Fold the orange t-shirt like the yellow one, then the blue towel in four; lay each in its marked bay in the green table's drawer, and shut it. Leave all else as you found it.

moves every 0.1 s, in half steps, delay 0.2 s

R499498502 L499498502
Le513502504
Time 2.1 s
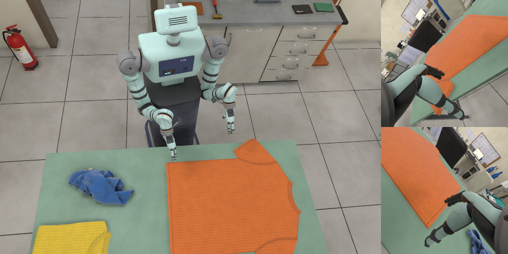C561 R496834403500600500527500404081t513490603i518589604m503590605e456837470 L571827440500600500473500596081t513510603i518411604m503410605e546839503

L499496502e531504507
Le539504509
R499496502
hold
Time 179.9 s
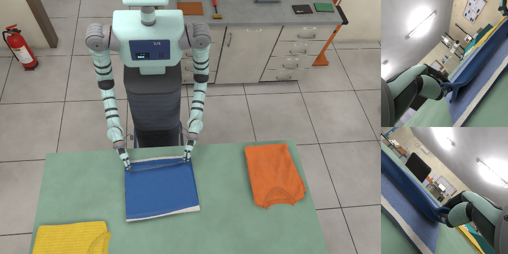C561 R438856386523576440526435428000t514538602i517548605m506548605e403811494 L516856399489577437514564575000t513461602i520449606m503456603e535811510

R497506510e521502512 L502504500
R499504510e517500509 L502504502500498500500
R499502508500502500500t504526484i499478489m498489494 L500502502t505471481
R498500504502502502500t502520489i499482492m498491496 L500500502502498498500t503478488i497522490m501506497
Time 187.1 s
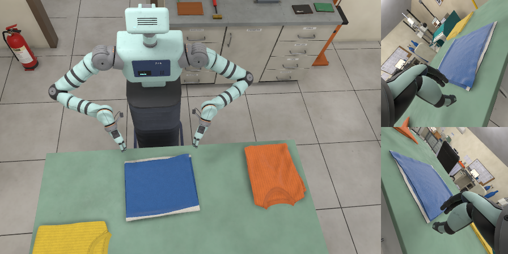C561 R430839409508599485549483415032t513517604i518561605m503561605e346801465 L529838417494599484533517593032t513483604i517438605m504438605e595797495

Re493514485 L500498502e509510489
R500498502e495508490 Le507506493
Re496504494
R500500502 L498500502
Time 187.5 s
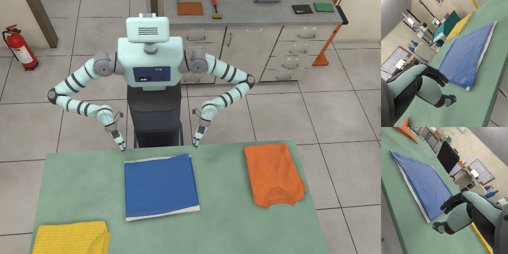C561 R430839408508598485549483415032t513517604i518561605m503561605e345804461 L529838417494599484533517593032t513483604i517438605m504438605e598799493

hold
L500500502
R500500502
hold
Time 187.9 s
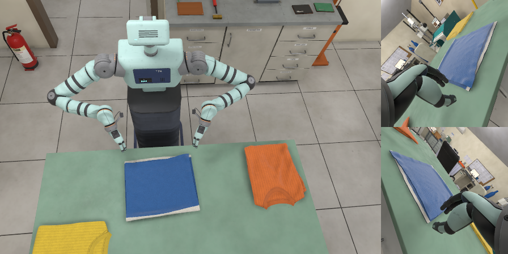C561 R430839408508598485549483415032t513517604i518561605m503561605e345804461 L529838417494599484533517593032t513483604i517438605m504438605e598799493

hold
B501501498
B509503489
B522506473
B534509457
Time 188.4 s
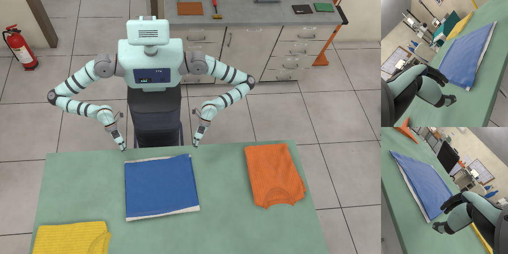C561 R429839409508598485548483414032t513517604i518561605m503561605e345804461 L529838417494598484534517592032t513483604i517438605m504438605e598799489

B544511445
B549511438
L500500496 B549511439
B544511445
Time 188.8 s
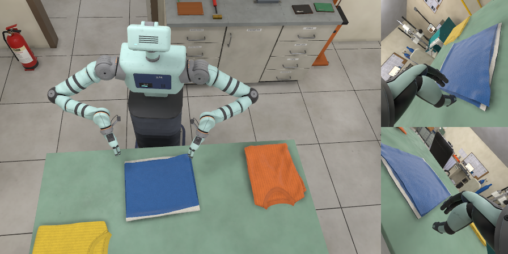C561 R421839398506598484536483408032t513517604i518561605m503561605e344804463 L521839392492598485547517587032t513483604i517438605m504438605e599799450

B535509455
B522506471
hold
hold
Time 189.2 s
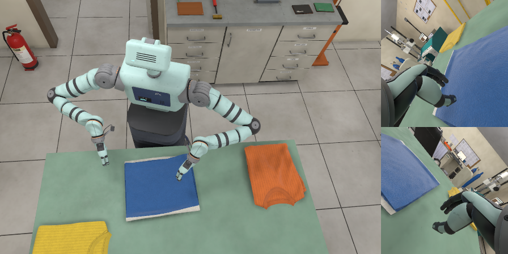C561 R410839388503599484521483404032t513517604i518561605m503561605e344804466 L507839367490599487560517579032t513483604i517438605m504438605e595799418

hold
hold
hold
hold
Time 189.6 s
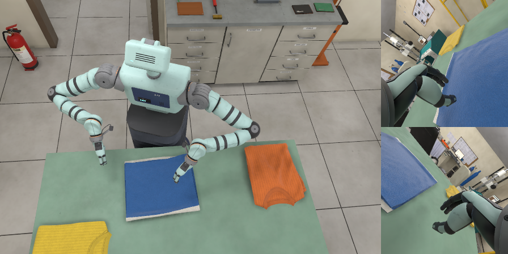C561 R409838390503598483520482404032t513517604i518561605m503561605e344804465 L506838368490598486560518578032t513483604i517438605m504438605e595799417

hold
hold
hold
hold
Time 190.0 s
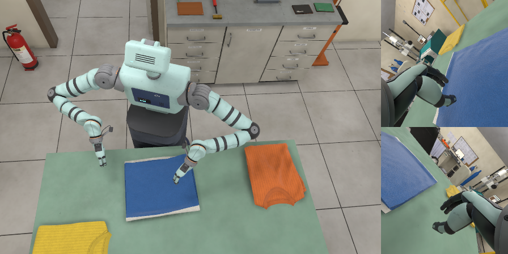C561 R409839389503599483520483404032t513517604i518561605m503561605e344804465 L506839366490599486560517578032t513483604i517438605m504438605e595799417

R516498500500494500500i500501500m500501500 L505498495500504500500
R533498502502488501500 L510498489500506500500t500501500
R542498504503484503500 L514498489500508500500
R548498503502482501500t500499500i500501500m500501500 L516498490500510500500i500499500m500499500
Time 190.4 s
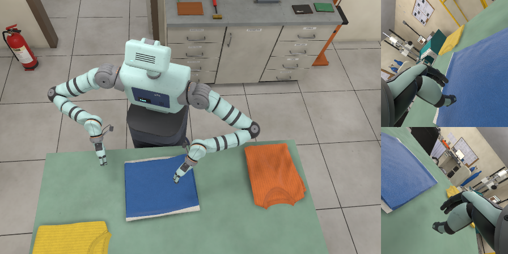C561 R412839389504599484523483404032t513517604i518562605m503562605e345806463 L507839366489599486562517577032t513483604i517438605m504438605e595797417

R552498504502480501500 L516500488502510500500t500501500
R557498505502480501500t500498500i500501500m500501500 L515500486500510498500t500501500
R559498505502478501500t500499500 L517500486500512498500i500499500m500499500
R563498506502476501500t500498500i500501500m500501500 L519500485500514500500t500502500i500499500m500499500
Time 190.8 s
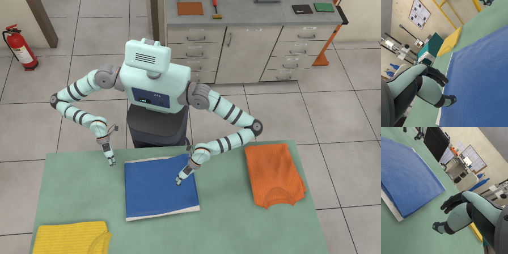C561 R423839390504599486537486408034t513516604i518563605m503563605e350810454 L510839363489599488567516572034t513484604i517437605m504437605e597791417

R567500507505474503500t500499500 L519500485500514500500
R571500506505474503500t500498500i500501500m500501500 L519500485502514500500i500499500m500499500
R573500505502472501500t500499500i500501500m500501500 L517502484502514500500i500499500m500499500
R574502507502470501500t500499500i500502500m500502500 L519504483500514500500t500501500i500498500m500498500
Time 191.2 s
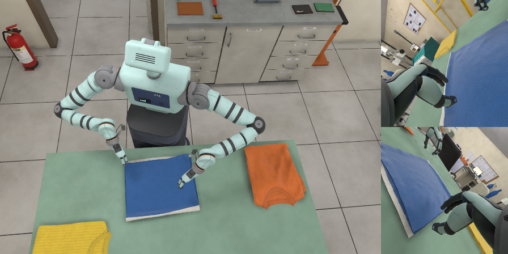C561 R437840390504599490554489416036t512515604i518564605m503564605e357814442 L515840359488599489575516565036t512485604i518437605m504436605e598784417

R576502507505470503500 L519502483500516498500
R578502508505470503500t500498500 L517502484500516498500t500502500
R580502508504470501500 L517504486500516500500i500499500
R580502508504470501500i500501500m500501500 L517506486500516500500t500502500i500499500m500499500
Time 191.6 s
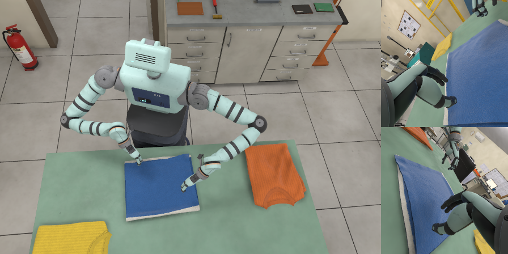C561 R454841392503600493572493431039t512514604i518565605m503565605e368815429 L519841355488599491582515555039t512486604i518435605m504435605e598781415

R580504508503470503500 L515506486500516498500
R580504508503470503500t500499500i500502500m500502500 L514506489500516498500i500498500m500498500e493510489
R578504510504468501500 L512508489502516500500
R576504509504470501500 L510506489502516500500t500501500
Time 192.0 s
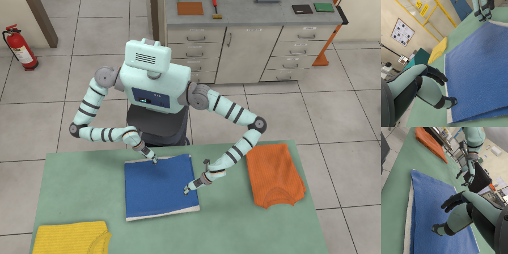C561 R473842393501600497586498449041t512512604i518566605m503566605e383815417 L522843351487599493588515545041t512488604i518434605m504434605e597782414

R576506509503472503500 L510506489500516498500
R577506511501474506500 L510510491500516498500
R577508511502476508500e583492478 L510514491500514500500
R574510509502476508500e585492486 L508516492498514500500
